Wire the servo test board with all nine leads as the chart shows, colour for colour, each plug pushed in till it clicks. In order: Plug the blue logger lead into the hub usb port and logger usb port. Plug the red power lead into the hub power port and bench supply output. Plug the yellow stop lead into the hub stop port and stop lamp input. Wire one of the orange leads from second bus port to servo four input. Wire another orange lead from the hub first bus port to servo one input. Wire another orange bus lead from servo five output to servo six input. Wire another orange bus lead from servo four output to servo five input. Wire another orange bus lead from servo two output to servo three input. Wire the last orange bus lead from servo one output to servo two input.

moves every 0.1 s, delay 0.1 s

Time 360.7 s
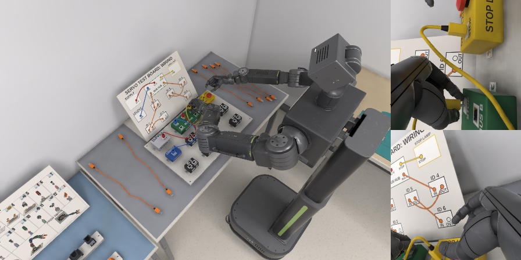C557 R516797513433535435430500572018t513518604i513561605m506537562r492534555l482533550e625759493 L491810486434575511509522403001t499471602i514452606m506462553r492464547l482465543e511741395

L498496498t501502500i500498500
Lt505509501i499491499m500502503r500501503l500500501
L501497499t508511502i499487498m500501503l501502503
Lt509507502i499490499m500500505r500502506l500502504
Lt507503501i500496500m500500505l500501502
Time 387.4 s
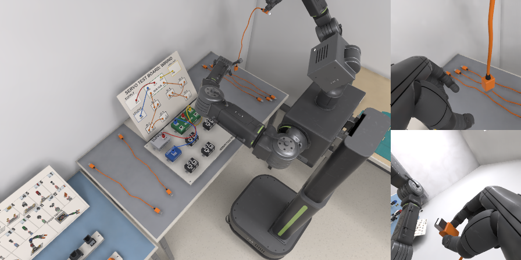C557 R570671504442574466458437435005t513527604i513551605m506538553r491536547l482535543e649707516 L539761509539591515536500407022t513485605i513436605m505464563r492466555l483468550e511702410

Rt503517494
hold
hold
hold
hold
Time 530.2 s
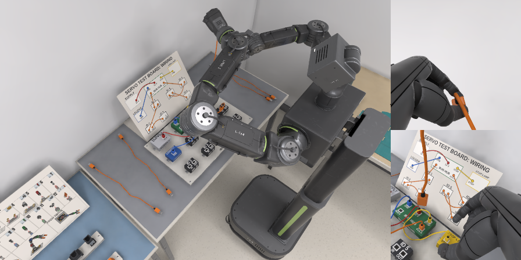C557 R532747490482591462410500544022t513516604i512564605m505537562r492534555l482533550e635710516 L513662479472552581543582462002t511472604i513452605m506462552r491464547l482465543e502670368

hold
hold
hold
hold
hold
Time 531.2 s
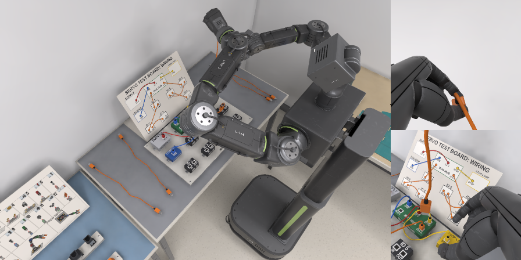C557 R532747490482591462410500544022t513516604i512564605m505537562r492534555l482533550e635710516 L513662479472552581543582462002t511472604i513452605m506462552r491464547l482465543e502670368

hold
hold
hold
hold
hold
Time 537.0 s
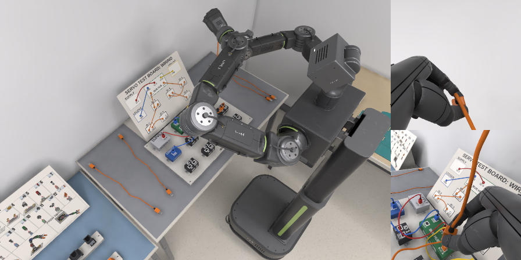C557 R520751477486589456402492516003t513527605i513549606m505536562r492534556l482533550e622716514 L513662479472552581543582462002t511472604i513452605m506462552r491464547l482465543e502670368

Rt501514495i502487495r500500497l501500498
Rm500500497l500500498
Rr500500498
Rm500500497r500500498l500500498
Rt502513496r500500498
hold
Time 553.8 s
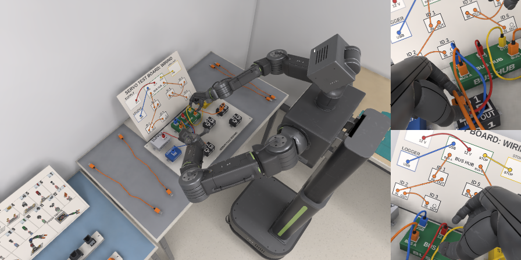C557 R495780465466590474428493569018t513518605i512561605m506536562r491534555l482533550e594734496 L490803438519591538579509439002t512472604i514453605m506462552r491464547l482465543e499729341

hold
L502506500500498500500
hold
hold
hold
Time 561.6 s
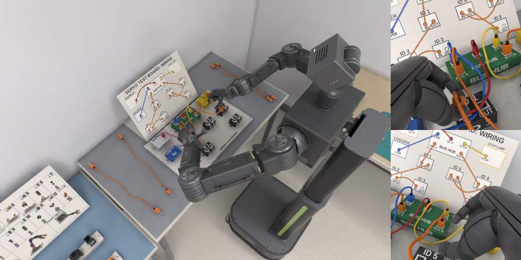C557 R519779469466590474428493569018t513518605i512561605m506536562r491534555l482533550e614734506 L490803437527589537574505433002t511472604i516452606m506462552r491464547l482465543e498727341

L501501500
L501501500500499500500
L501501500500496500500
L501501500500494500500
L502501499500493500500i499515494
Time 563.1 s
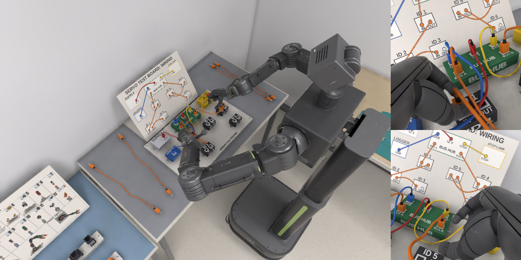C557 R519779469466590474428493569018t513518605i512561605m506536562r491534555l482533550e613734506 L490804437528589536573505431002t513472605i513452606m506462552r491464547l482465543e498727341

Lt499484495
L502503500
hold
hold
hold
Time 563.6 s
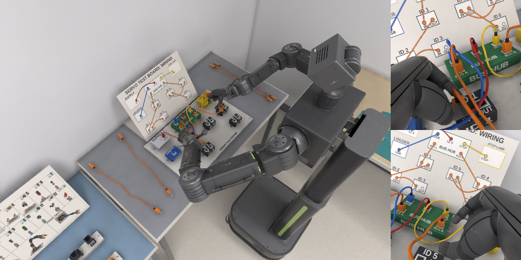C557 R519779469466590474428493569018t513518605i512561605m506536562r491534555l482533550e614734506 L490805437526589537575505434002t513472605i513452606m506462552r491464547l482465543e499729341

hold
Lt500481492i504520491
Lt502471486i506529484m500500501
Lt503467482i507533479
Lt503466482
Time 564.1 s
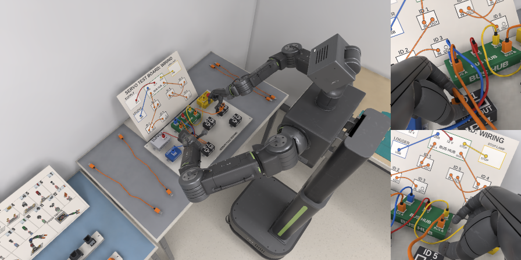C557 R519779469466590474428493569018t513518605i512561605m506536562r491534555l482533550e613734506 L490805437526589537575505434002t512471604i513452606m506462553r491464547l482465543e499729341

L501501500
L501502500m500500499
L501504499t505466481i507533479
L501506499
L501508499
L501509499
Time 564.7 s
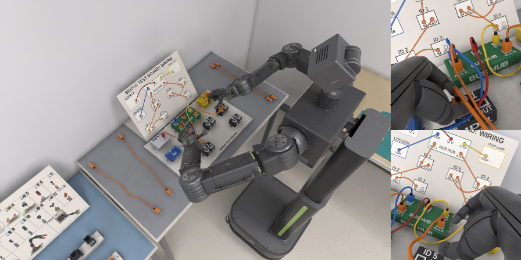C557 R519779469466590474428493569018t513518605i512561605m506536562r491534555l482533550e613734506 L490805437526589537575506434001t513470604i514452606m506462552r491464547l482465543e499729341

L501509499
L500509498
hold
hold
hold
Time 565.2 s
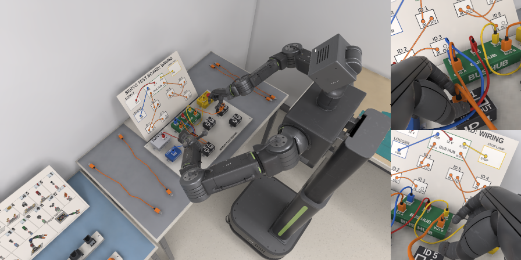C557 R519779469466590474428493569018t513518605i512561605m506536562r491534555l482533550e613734506 L490806437526589538575506434000t515470604i514452606m506462552r491464547l482465543e499730341

L501507499
hold
hold
L501507500
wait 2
L501508500
L501509500
hold
L501508500
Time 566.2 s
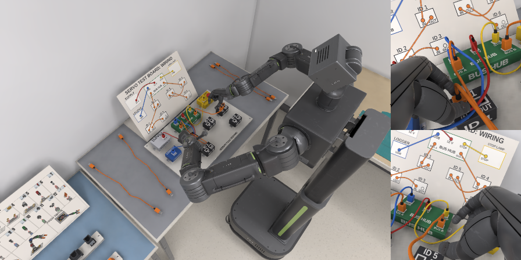C557 R519779469466590474428493569018t513518605i512561605m506536562r491534555l482533550e613734506 L490807437526589537575506434001t515470604i514452606m506462552r491464547l482465543e499730342

L501507500
hold
R500500500
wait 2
R503493502501497500500t500499500 L501505500t502470485i506530483m500500501
R507483504502494500500 L501504500t499486494i502514493m500500503r500500502l501501503
R515468508504489500500e516473515 L501502500t498507500i500493499m500501507r501503505l501502506
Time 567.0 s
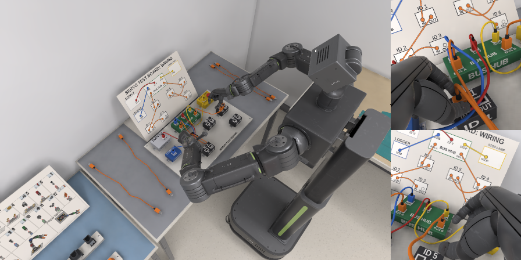C557 R519778469466591474427493568019t513517605i512561605m506536562r491534555l482533550e614733506 L490807437526589537575506434001t515470604i514452606m506462553r491464547l482465543e499731342

R522456511506484500500 L501500499t497514501i499485500r500501504
R530450516507480499500 L500496498t497515500i499484500
R538452519508478499500 L499489496t497514500i499489500m499500502r500500502l500500502e497489498
R548464523508477499500 L496482492t498511499i500497500m499500503
R556477527508476499500 L492474488t499502500i500501500r500500502
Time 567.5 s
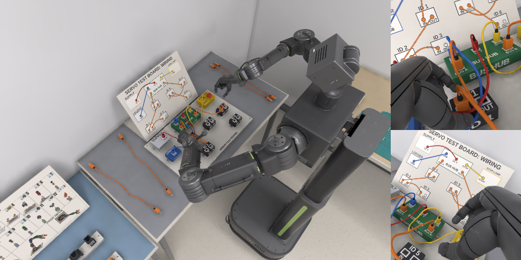C557 R529761475473593475414488549019t512517605i512561605m506536562r491534555l482533550e624720513 L489806437526589537575505434024t512486604i512435605m505463560r492466553l482467549e499730341

R561489531508476499500 L489463486t500498500m500500502r500500502
R564494533508476500500 L487453485t501496501
R565498533508477500500 L491443490499502500500
R566498534509477500500 L497436496499504500500r500500501e497451490
R566499534509477499500 L504431504499506499500
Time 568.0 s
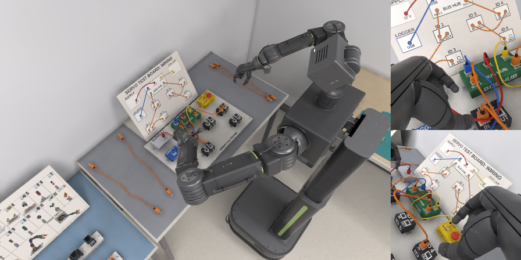C557 R554757487482596479403485517019t512517605i512561605m506536562r491534555l482533550e654710515 L485789432526589536574506433023t512485605i512436605m505463562r492466555l482467550e498718335

R566499534508476499500 L508429510499507499500
R566499534508476499500 L511428514499508499500e500463501
R565500534508476499500 L513429516499508500500e501470502
R560506530508476500500 L516434520499509500500
R554516527508476500500 L520443526499508500500
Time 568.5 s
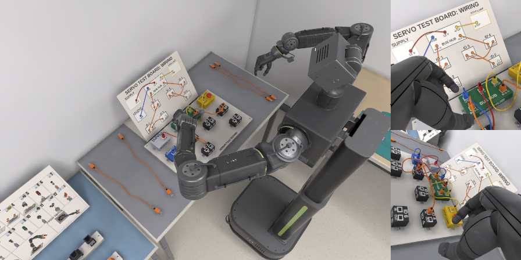C557 R581758501488598487402486483019t512517605i512561605m506536562r491534555l482533550e679707505 L488761436529590533568504427022t513485605i512437605m505463562r492466556l482467550e498701333

R543532521508476499500 L527459536499508500500
R532548516508476499500 L533475546499508499500
R524561512509476499500 L537488554499508500500e490485555
R519568509509476499500 L540495558499508500500e492488563
R517570507509477499500 L542498559500508500500e496490566
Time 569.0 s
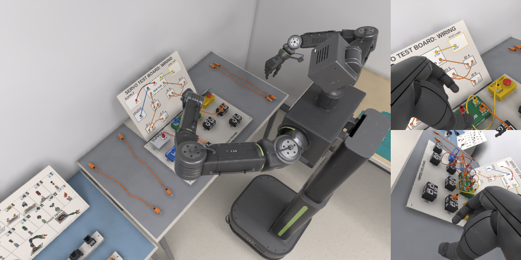C557 R596774509492600494413490451019t512517605i512561605m506536562r491534555l482533550e684708501 L500747453533590528559503420022t513485605i512437605m505463562r492466556l482467550e495693346

R517570506509477499500 L544499560500508500500e501492569
R515565505509479499500e473514515 L544499560500507500500
R514558504508481499500 L544499560500507500500
R510542503506486499500 L543499560500507500500
R507527502505491500500 L543500559500507500500
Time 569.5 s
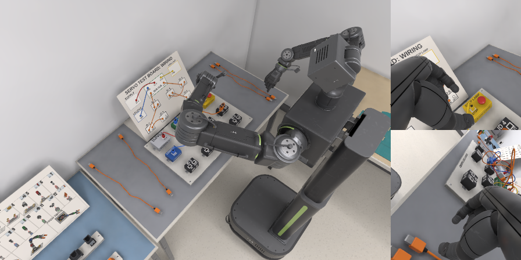C557 R602801512493600503432498427019t512517605i512561605m506536562r491534555l482533550e675713507 L517747477536591522550501413022t513485605i512437605m505463562r492466556l482467550e496689373

R503514500503495500500 L542504558500507500500e522507564
L540509556500508500500e525512561
L537520551501507500500e527518558
L532530545501507500500e526526550
L525534535501506500500e523528540
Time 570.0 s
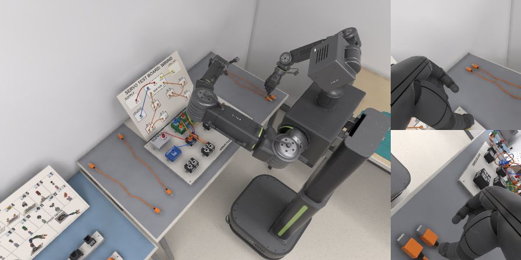C557 R603806513493600506437500423019t512517605i512561605m506536562r491534555l482533550e671715508 L534751500538591517540500409022t513485605i512437605m505463562r492466556l482467550e504692398

L518531526
L511522515501502500500
L505512507501501500500
hold
L500502499
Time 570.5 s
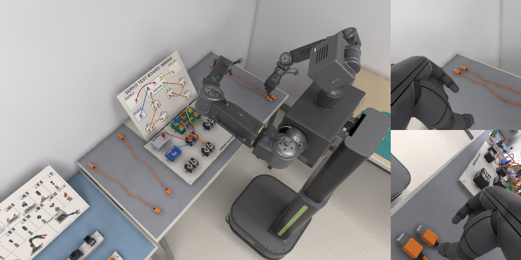C557 R603806513493600506437500423019t512517605i512561605m506536562r491534555l482533550e671715508 L540761509539591515536500407022t513485605i512437605m505463562r492466556l482467550e511701410

hold
hold
hold
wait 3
R500498498 L499499497
L499499496
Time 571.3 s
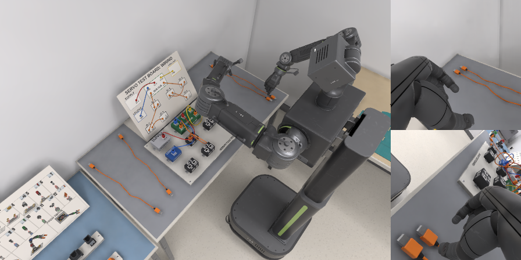C557 R603806513493600506436500423019t512517605i512561605m506536562r491534555l482533550e671715508 L540761509539591516536501407022t513485605i512437605m505463562r492466556l482467550e511701410

R499499498
R499499498
hold
hold
R500504498t500502500i500499500
R501510498500501500500
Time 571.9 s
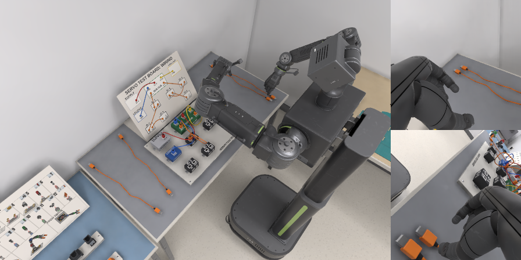C557 R602806513493600506436500423019t512517605i512561605m506536562r491534555l482533550e671715508 L539761509539591516536501407022t513485605i512437605m505463562r492466556l482467550e511701410

R501519498
R500526498500502500500i500499500
R500528498
R500526498
R500520498501501500500
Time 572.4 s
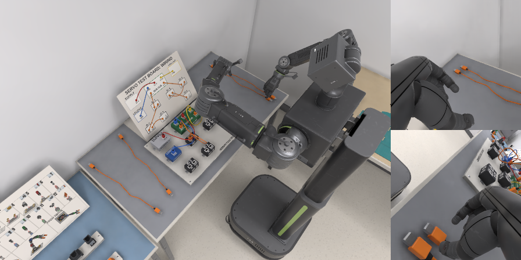C557 R602813512493600505435500424017t513519605i513560605m506536562r491534555l482533550e668719509 L539761509539591516536501407022t513485605i512437605m505463562r492466556l482467550e511701410

R500514498
hold
Rt504501500
hold
Rt502500500
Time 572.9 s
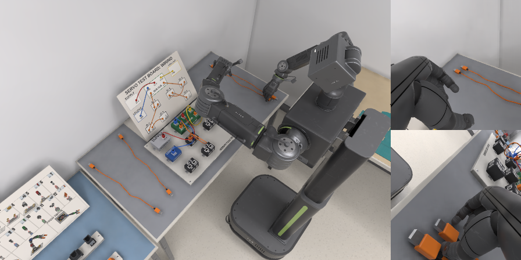C557 R602819512494600506435500424016t512519604i513560605m506536562r491534555l482533550e665722510 L539761509539591516536501407022t513485605i512437605m505463562r492466556l482467550e511701410

hold
Rt500499500
hold
hold
Rt500502500i500498500
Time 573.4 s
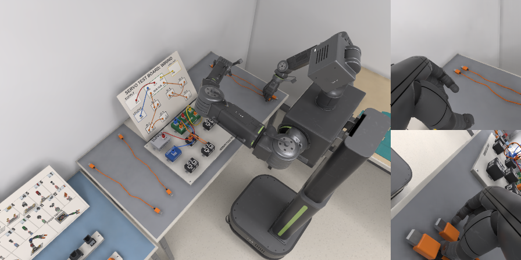C557 R603819512493600506435500424017t513519604i513560605m506536562r491534555l482533550e666722510 L539761509539591516536501407022t513485605i512437605m505463562r492466556l482467550e511701410

Rt500505500i500495500
Ri500495500
Rt499504500i500494500
Rt500504500i501494500
Rt500504500i501494500
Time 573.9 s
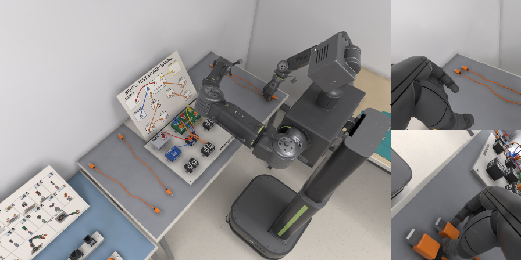C557 R603819512493600506435500424010t513523604i513554606m506536562r491534555l482533550e666722510 L540761509539591516536501407022t513485605i512437605m505463562r492466556l482467550e511701410

Rt500504500
Rt501505499i501493498m500500499
Rt501512496i502486495m500500498r500500498l500500498
Rt502519492i503480491m500500497l501500498
Rt502519493i503482492r500500497
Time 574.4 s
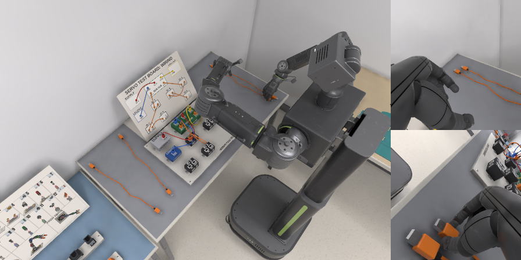C557 R603819512493600506435500424006t513525605i513550606m506536562r491534555l482533549e666722510 L539761509539591516536501407022t513485605i512437605m505463562r492466556l482467550e511701410

Rt502520493i502481492m500500497l501500498
Ri501481492r500500498
Rm500500497r500500498l500500498
hold
Rt504520493m500500497r500500498l500500498
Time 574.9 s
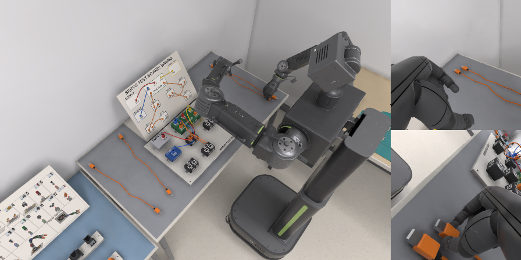C557 R603819512493600506435500424005t512526604i513550605m506537557r492533551l483533546e666722510 L540761509539591516536501407022t513485605i512437605m505463562r492466556l482467550e511701410

hold
R500496499m500500498r500501498l500501498
R500489499
R499477499m500501498r500501498
R499460500499500501500
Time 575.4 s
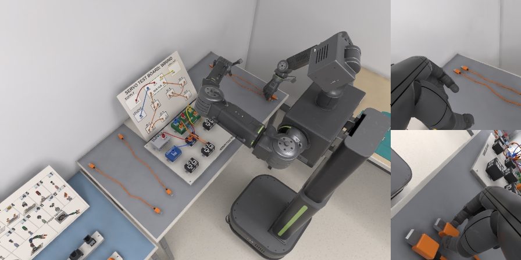C557 R602818512493600506435500424005t513526604i513550605m506537554r492534549l482534544e666721509 L539761509539591516536501407022t513485605i512437605m505463562r492466556l482467550e511701410

R497446500
R494437500498500502500
R489433498497500504500
R481433496496499505500
R474435495495499507500
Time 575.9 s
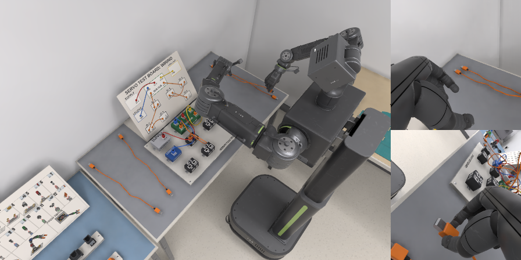C557 R601798512491599505435498424005t513526604i513550605m506538553r492534548l482534543e674714507 L540761509539591516536501407022t513485605i512437605m505463562r492466556l482467550e511701410

R468437493494499507500e497490503
R465438492493499508500e493490505
R463438491493499509500e490490506
R463438491493499509500
R463438491493499509500
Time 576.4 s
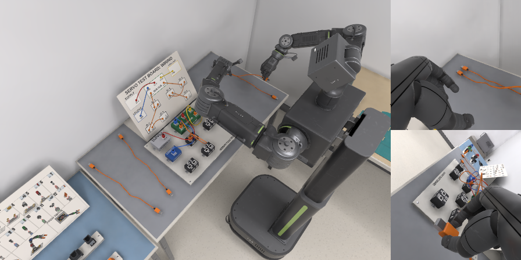C557 R588773510481598497436486424005t513526604i513550605m506538553r492534548l482534543e675709507 L539761509539591516536500407022t513485605i512437605m505463562r492466556l482467550e511701410

R463438491493499509500
R464439490493499509500
R467441491494499509500
R473445492494499508500
R480449493495499508500
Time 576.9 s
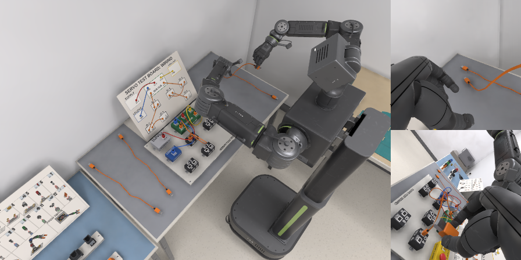C557 R573749507470595488440471425005t513526604i513550605m506538553r492534548l482534543e669706510 L539761509539591516536500407022t513485605i512437605m505463562r492466556l482467550e511701410

R489455495496500506500e493491502
R496459496496500506500e498491500
R500462497496500505500
R502463497497500505500
R502463497497499505500
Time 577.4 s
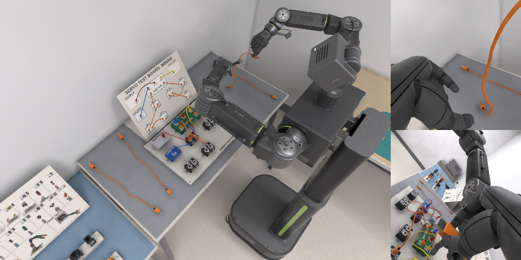C557 R568730506462591482443462427005t513526604i513550605m506538553r492534548l482534543e667703511 L540761509539591515536500407022t513485605i512437605m505463562r492466556l482467550e511701410

R502459497497499505500
R502453497496499506500
R503445497495499507500
R503438496494499507500
R504433496494499508500e494486501
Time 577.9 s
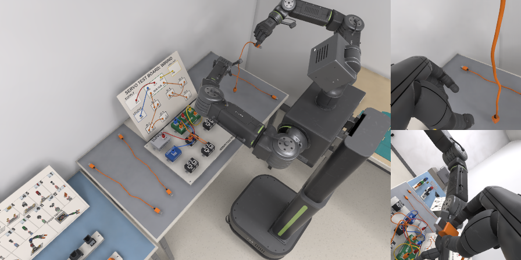C557 R569713505455586477447454429005t514526604i513550605m506538553r492534548l482534543e667701511 L539761509539591516536501407022t513485605i512437605m505463562r492466556l482467550e511701410

R504430496494499509500t501519493r500501499l500501499
R504429496494499509500
R504431496494499509500
R503438496494499508500
R503451497495500506500
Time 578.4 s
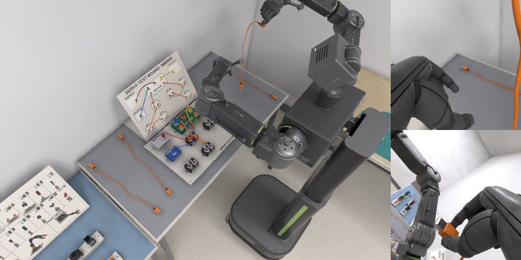C557 R570685504446579470454443432005t513526604i513550605m506538553r492535547l482535542e664695511 L540761509539591516536501407022t513485605i512437605m505463562r492466556l482467550e511701410

R502466497496500504500
R501481497
hold
hold
R500498498
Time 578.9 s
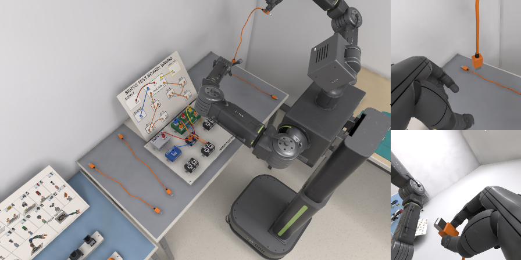C557 R570671503442574466458437435005t513526604i513550605m506538553r492535547l482535542e661693512 L539761509539591516536501407022t513485605i512437605m505463562r492466556l482467550e511701410

hold
hold
hold
hold
hold
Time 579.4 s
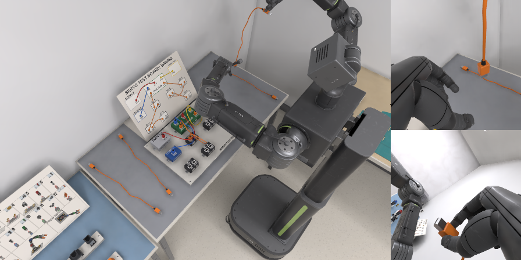C557 R570671503442574466458437435005t513526604i513550605m506538553r492535547l482535542e661692512 L539761509539591516536501407022t513485605i512437605m505463562r492466556l482467550e511701410

hold
hold
hold
hold
hold
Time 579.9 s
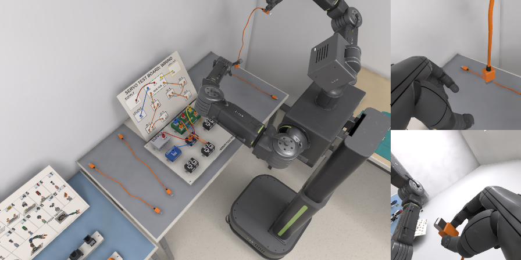C557 R570671503442574466458437435005t513526604i513550605m506538553r492535547l482535542e661692512 L539761509539591516536501407022t513485605i512437605m505463562r492466556l482467550e511701410

hold
hold
hold
hold
hold
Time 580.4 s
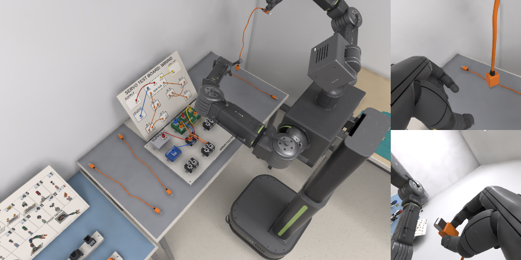C557 R570671503442574466458437435005t513526604i513550605m506538553r492535547l482535542e661692512 L539761509539591516536501407022t513485605i512437605m505463562r492466556l482467550e511701410

hold
hold
hold
hold
hold
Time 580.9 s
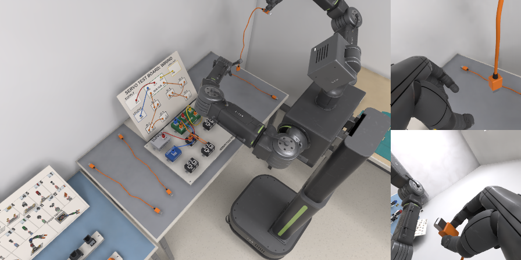C557 R570671503442574466458437435005t513526604i513550605m506538553r492535547l482535542e661692512 L539761509539591516536501407022t513485605i512437605m505463562r492466556l482467550e511701410

hold
hold
hold
hold
hold
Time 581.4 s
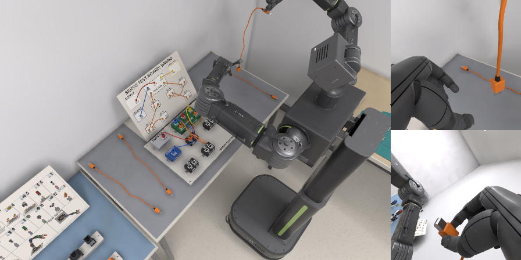C557 R570671503442574466458437435005t513526604i513550605m506538553r492535547l482535542e661692512 L539761509539591516536501407022t513485605i512437605m505463562r492466556l482467550e511701410

hold
Rt500519493r500501500
hold
hold
hold
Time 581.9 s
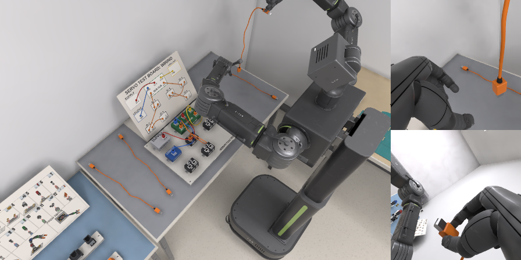C557 R570671503442574466458437435005t512526604i513550606m506538553r492536547l482535542e661692512 L539761509539591516536501407022t513485605i512437605m505463562r492466556l482467550e511701410

hold
hold
hold
hold
hold
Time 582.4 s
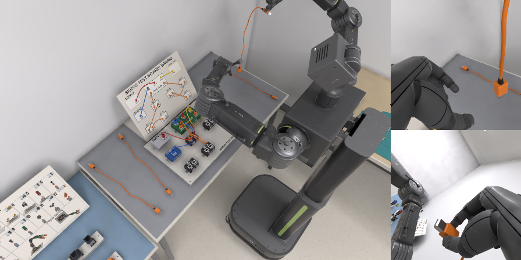C557 R570671503442574466458437435005t512526604i513550606m506538553r492536547l482535542e661692512 L539761509539591516536501407022t513485605i512437605m505463562r492466556l482467550e511701410

hold
hold
hold
Rt503519493
L502499499t500498500i500502501
L505500500500499500500t501490498i501508499m500500499r500500499
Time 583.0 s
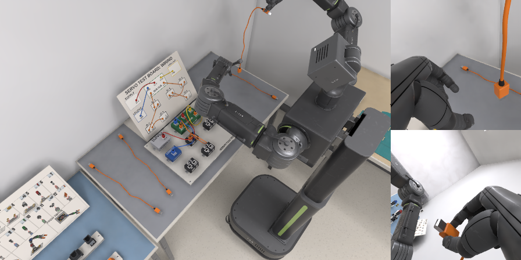C557 R570671503442574466458437435005t512526604i513550606m506538553r492536547l482535542e661692512 L539761509539591516536501407022t513485605i512437605m505463562r492466556l482467550e511701410

L510501502500498500500t500498500i500502500m501500500r500501500
L518502504500496499500m500500501r500501500
L523502506500496499500m500500501r500500501
L525501507500496499500
L524500508500497499500r500499500
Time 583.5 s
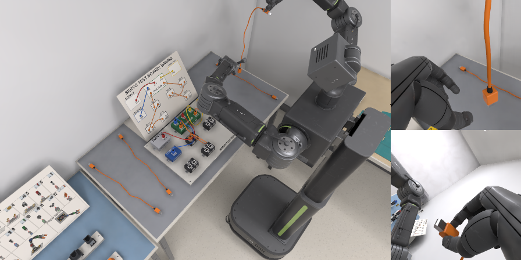C557 R570671503442574466458437435005t512526604i513550606m506538553r492536547l482535542e661692512 L545762511540590517539500408018t513482605i513439605m505464563r492467556l482467550e513701412

L522500507
L518500506
L514499504e508508509
L510499503500500500500e505511505
Re501497499 Le503509503
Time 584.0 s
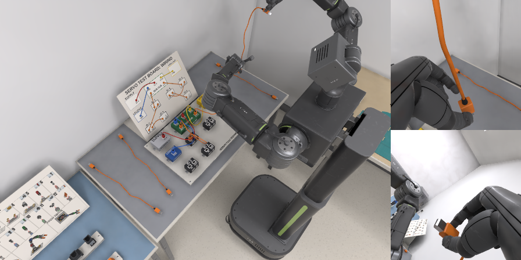C557 R570671503442574466458437435005t512526604i513550606m506538553r492536547l482535542e661692512 L553762514540590517541499409019t513482605i513439605m505464563r492466556l482467550e518702417

hold
hold
hold
hold
hold
